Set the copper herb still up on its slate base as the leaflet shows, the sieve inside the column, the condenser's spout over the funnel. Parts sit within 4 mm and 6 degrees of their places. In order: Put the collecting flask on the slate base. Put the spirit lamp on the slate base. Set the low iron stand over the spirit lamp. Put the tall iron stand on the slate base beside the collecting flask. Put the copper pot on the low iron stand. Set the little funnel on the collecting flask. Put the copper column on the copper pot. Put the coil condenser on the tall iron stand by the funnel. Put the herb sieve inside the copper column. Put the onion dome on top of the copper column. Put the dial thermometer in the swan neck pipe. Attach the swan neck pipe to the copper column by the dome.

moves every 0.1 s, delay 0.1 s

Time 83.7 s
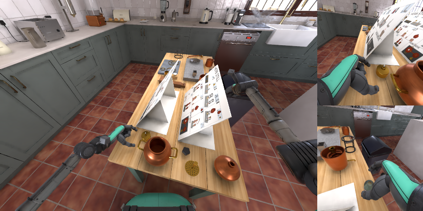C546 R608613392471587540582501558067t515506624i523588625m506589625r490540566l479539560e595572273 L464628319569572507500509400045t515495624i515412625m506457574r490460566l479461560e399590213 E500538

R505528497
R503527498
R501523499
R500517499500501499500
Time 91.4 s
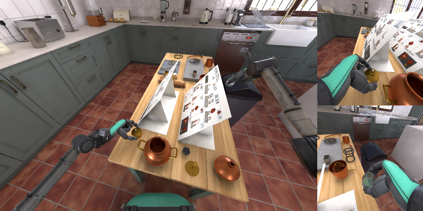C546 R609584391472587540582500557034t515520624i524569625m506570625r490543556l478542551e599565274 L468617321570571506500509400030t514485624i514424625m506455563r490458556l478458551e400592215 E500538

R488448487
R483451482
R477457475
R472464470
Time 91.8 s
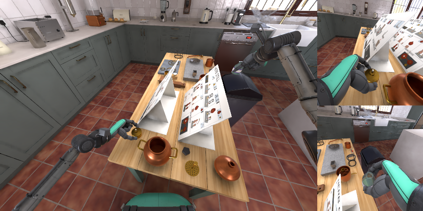C546 R604562385473587541583499556034t515520624i524569625m506570625r490543556l478542551e602559275 L468617321570571506500509400030t514485624i514424625m506455563r490458556l478458551e400592215 E500538

R467473466
R465481464
R465489464e506503490
R468494467e505503491
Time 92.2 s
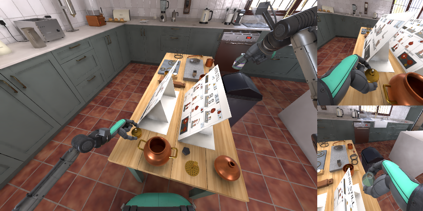C546 R591550371473587541583499556034t515520624i524569625m506570625r490543556l478542551e605559272 L468617321570571506500509400030t514485624i514424625m506455563r490458556l478458551e400592215 E500538

R474498473e503503494
R480500480
R489501489
hold
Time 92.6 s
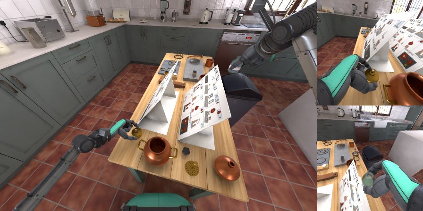C546 R580549360473587541583499556034t515520624i524569625m506570625r490543556l478542551e607561269 L468617321570571506500509400030t514485624i514424625m506455563r490458556l478458551e400592215 E500538

hold
hold
hold
B499504498
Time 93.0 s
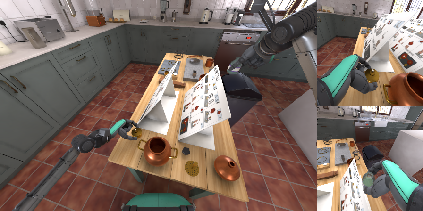C546 R579549359473587540582500557034t515520624i524569625m506570625r490543556l478542551e607561268 L468617321570571506500509400030t514485624i514424625m506455563r490458556l478458551e400592215 E500538

B498512493
B496521488
B494529484
B492537480
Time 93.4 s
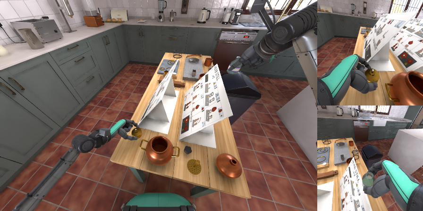C546 R579549359472587540582500557034t515520624i524569625m506570625r490543556l478542551e607561269 L467617321570571506500509400030t514485624i514424625m506455563r490458556l478458551e401592215 E500538

B492543476
B491548473
B491551471
B490554470
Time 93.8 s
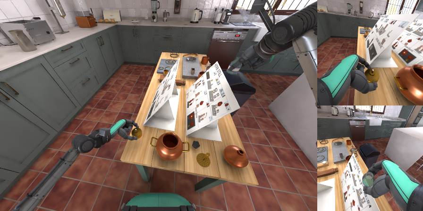C546 R579549359472587540582500557034t515520624i524569625m506570625r490543556l478542551e608561270 L468617321570571506500509400030t514485624i514424625m506455563r490458556l478458551e403592215 E500538

B490554470
B490553470
B491551471
B491547474
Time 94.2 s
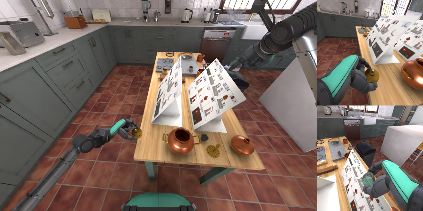C546 R579549359473587540582500557034t515520624i524569625m506570625r490543556l478542551e609561271 L468617321570571506500509400030t514485624i514424625m506455563r490458556l478458551e403592215 E500538

B492541477
B493534481
B495527485
B496519489
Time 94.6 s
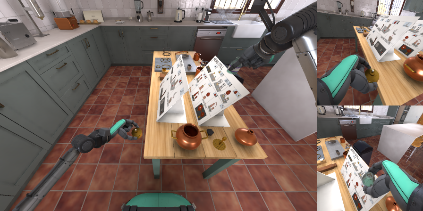C546 R579549359473587540582500557034t515520624i524569625m506570625r490543556l478542551e608561270 L468617321570571506500509400030t514485624i514424625m506455563r490458556l478458551e403592215 E500538

B498510494
B500506497
B503511494
B506522488
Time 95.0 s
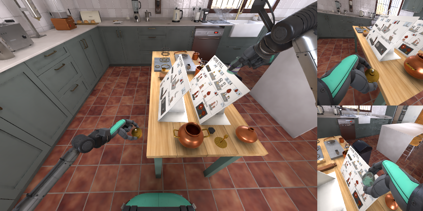C546 R579549359473587540582500557034t515520624i524569625m506570625r490543556l478542551e606561269 L467617321570571506500509400030t514485624i514424625m506455563r490458556l478458551e400592215 E500538

Ri498490498m500492498 B509534482
B511544477
B514551473
B516557469
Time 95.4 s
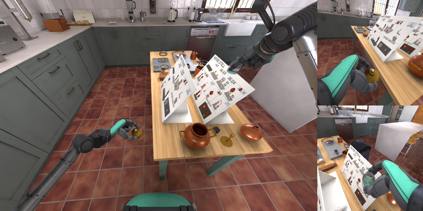C546 R579549359473587540582500557034t515520624i524569626m506570625r490543556l478542551e609561269 L468617321570571506500509400030t514485624i514424625m506455563r490458556l478458551e403592214 E500538

B517562466
B518564465
B518564466
B517562467
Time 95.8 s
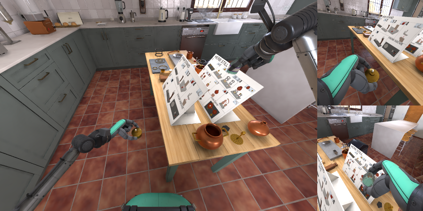C546 R579549359473587540582500557034t515520624i523569626m506570625r490543556l478542551e609561269 L468617321570571506500509400030t514485624i514424625m506455563r490458556l478458551e404592213 E500538

Lt500479496r500499500 B516558469
B514551472
B511543477
B508533482
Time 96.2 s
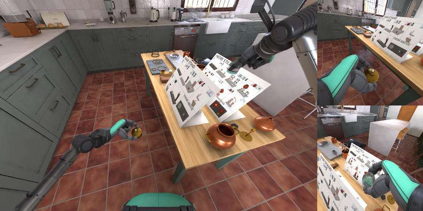C546 R579549359473587540582500557034t515520624i523569626m506570625r490543556l478542551e609561269 L468617321570571506500509400030t513485624i514424625m506455563r490457556l478458551e404592214 E500538

B506522488
B503511494
Lt503479496 B503506497
B508508494
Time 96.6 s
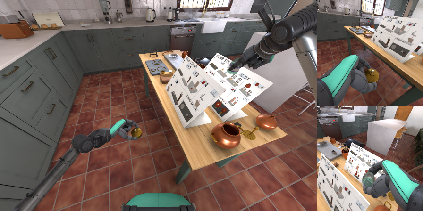C546 R579549359473587540582500557034t515520624i523569626m506570625r490543556l478542551e607561268 L468617321570571506500509400030t512485624i514424625m506455563r490457556l478458551e401592215 E500538

B515515489
B521523484
B527530479
B533535475
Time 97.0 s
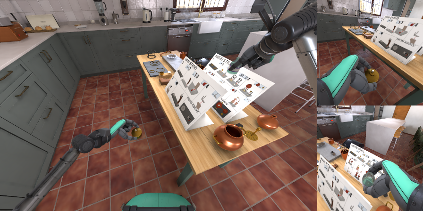C546 R579549359472587540582500557034t515520624i523569626m506570625r490543556l478542551e607561268 L468617321570571506500509400030t513485624i514424625m506455563r490457556l478458551e402592213 E500538

B537539472
B539542469
B541544468
B543545468
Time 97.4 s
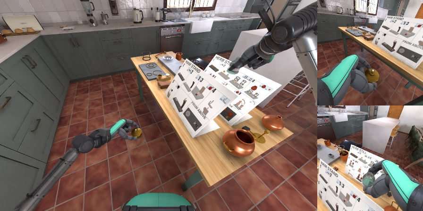C546 R579549359473587540582500557034t515520624i523569626m506570625r490543556l478542551e608561268 L468617321570571506500509400030t513485624i514424625m506455563r490457556l478458551e403592212 E500538

Lt504479496 B543545468
B541543469
B538540471
B533536474
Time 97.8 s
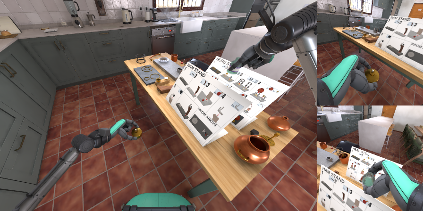C546 R579549359473587540582500557034t515520624i523569626m506570625r490543556l478542551e609561267 L468617321570571506500509400030t514485624i514424625m506455563r490457556l478458551e403592212 E500538

B528531478
B523525482
B517518487
B509511492
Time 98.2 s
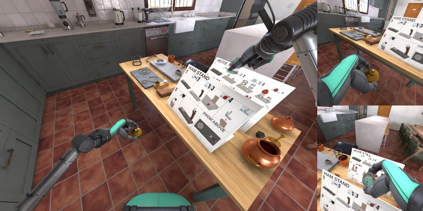C546 R579549359473587540582500557034t515520624i523569626m506570625r490543556l478542551e608561268 L468617321570571506500509400030t515485624i514424625m506455563r490457556l478458551e402592214 E500538

B504505497
B504505497
B507509494
B512515490
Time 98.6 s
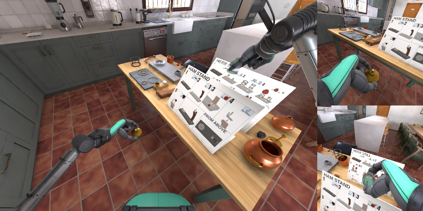C545 R579549359472587540582500557034t515520624i523569626m506570625r490543556l478542551e606561269 L467617321570571506500509400030t515485624i514424625m506455563r490457556l478458551e400592216 E500538

B518521486
B523526482
B526531478
B530536475
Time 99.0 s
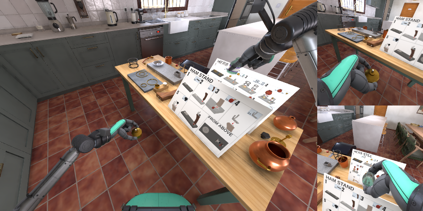C546 R579549359473587540582500557034t515520624i523569626m506570625r490543556l478542551e608561268 L468617321570571506500509400030t515485624i514424625m506455563r490457556l478458551e402592213 E500538

B534540472
B538543470
Lt501479496 B540546468
B543549466
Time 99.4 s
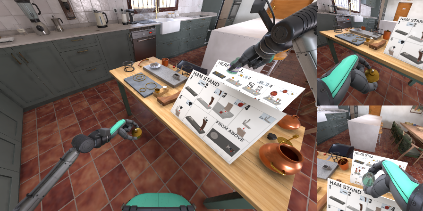C546 R579549359473587540582500557034t515520624i523569626m506570625r490543556l478542551e609561268 L468617321570571506500509400030t515485624i514424625m506455563r490457556l478458551e403592212 E500538

B544551465
B545552464
B546552463
B547552463
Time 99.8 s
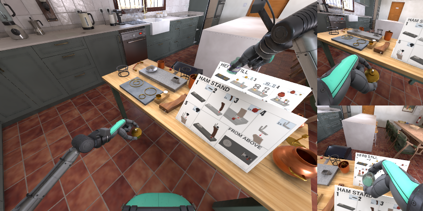C546 R579549359473587540582500557034t515520624i523569626m506570625r490543556l478542551e609561268 L468617321570571506500509400030t514485624i514424625m506455563r490457556l478458551e404592212 E500538

B545552464
B544551465
B542549466
B540546468
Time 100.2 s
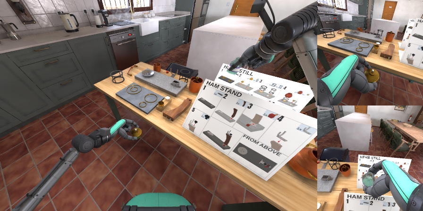C546 R579549359473587540582500557034t515520624i523569626m506570625r490543556l478542551e609561268 L468617321570571506500509400030t514485624i514424625m506455563r490457556l478458551e403592212 E500538

B537543470
B534539472
B531535475
B527531479
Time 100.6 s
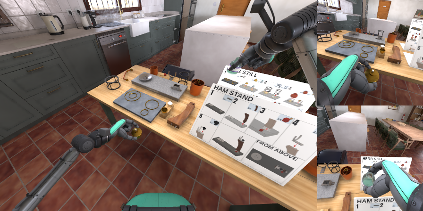C546 R579549359473587540582500557034t515520624i523569626m506570625r490543556l478542551e608561268 L468617321570571506500509400030t514485624i514424625m506455563r490457556l478458551e403592212 E500538

B522526482
B517521486
B512515490
B507509494
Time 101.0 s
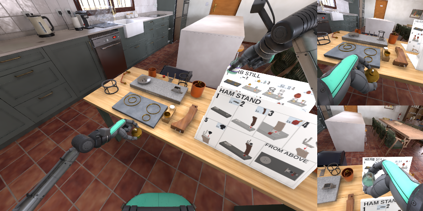C546 R579549359473587540582500557034t515520624i523569626m506570625r490543556l478542551e608561268 L468617321570571506500509400030t514485624i514424625m506455563r490457556l478458551e402592214 E500538

B503505497
B503508496
B506517490
B511529483
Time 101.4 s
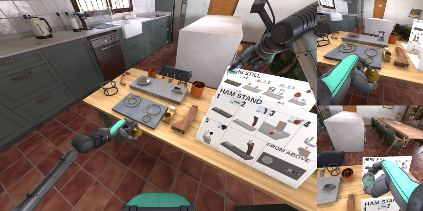C545 R579549359472587540582500557034t515520624i523569626m506570626r490543556l478542551e606561269 L467617321570571506500509400030t514485624i514424625m506455563r490457556l478458551e400592215 E500538

B515540477
B519549472
B521555469
B522559466
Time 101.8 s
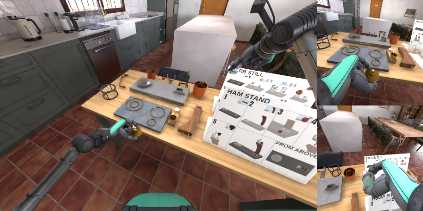C546 R579549359473587540582500557034t515520624i523569626m506570626r490543556l478542551e609561269 L468617321570571506500509400030t514485624i514424625m506455563r490457556l478458551e404592213 E500538

B523560465
B523559466
B521556469
B519550472
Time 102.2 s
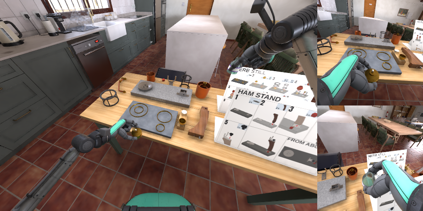C546 R579549359473587540582500557034t515520624i523569626m506570626r490543556l478542551e609561269 L468617321570571506500509400030t514485624i514424625m506455563r490457556l478458551e404592213 E500538

B516541476
B511530482
B506518490
B503508495
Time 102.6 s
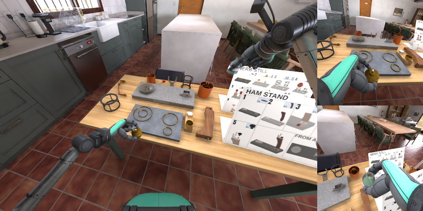C546 R579549359473588540582500557034t515520624i523569626m506570626r490543556l478542551e608561268 L468617320570571506500509400030t514485624i514424625m506455563r490457556l478458551e402592214 E500538

B501509495
B501518491
B503530485
B505540479
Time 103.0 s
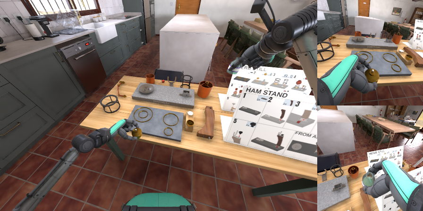C546 R579549359472587540582500557034t515520624i523569626m506570626r490543556l478542551e606561269 L467617321570572506500509400030t514485624i514424625m506455563r490457556l478458551e400592215 E500538

B505549474
B506555470
B507558468
B508560467
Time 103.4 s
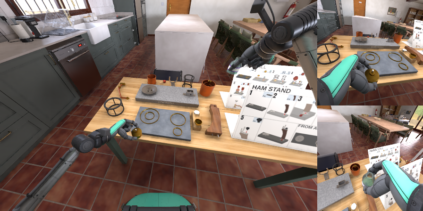C546 R579549359473587540582500557034t515520624i523569626m506570626r490543556l478542551e609561270 L468617321570571506500509400030t514485624i514424625m506455563r490457556l478458551e403592214 E500538

B507561467
B507559468
B506553471
B505546475
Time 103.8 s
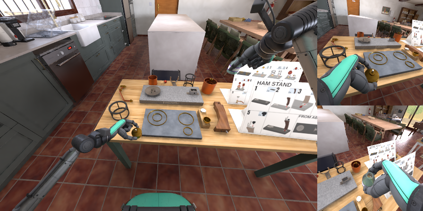C546 R579549359473587540582500557034t515520624i523569626m506570626r490543556l478542551e610561270 L468617321570571506500509400030t514485624i514424625m506455563r490457556l478458551e404592214 E500538

B504536480
B503526486
B501514493
hold
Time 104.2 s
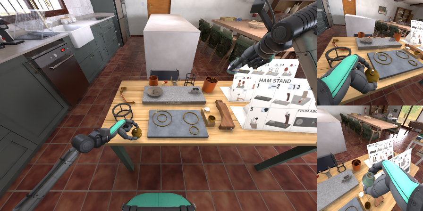C546 R579549359473587540582500557034t515520624i523569626m506570626r490543556l478542551e608561269 L468617321570571506500509400030t514485624i514424625m506455563r490457556l478458551e402592215 E500538

hold
hold
hold
hold
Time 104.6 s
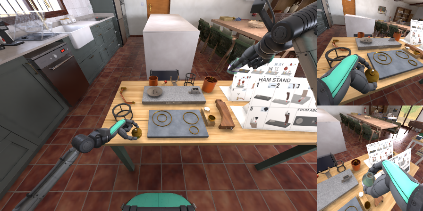C546 R579549359472587540582500557034t515520624i523569626m506570626r490543556l478542551e606561269 L468617321570571506500509400030t514485624i514424625m506455563r490457556l478458551e400592215 E500538

hold
hold
hold
R494513494 L512500511500497500500
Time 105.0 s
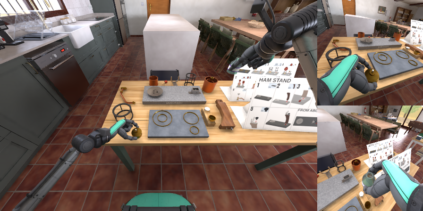C546 R579549359473587540582500557034t515520624i523569626m506570626r490543556l478542551e607561269 L468617321570571506500509400030t514485624i514424625m506455563r490457556l478458551e400592215 E500538

R487528488 L524501523500495499500
R483539484 L533501532501493499500
R482543483 L538501535501491500500
R480546481499500500500 L541501537501491500500
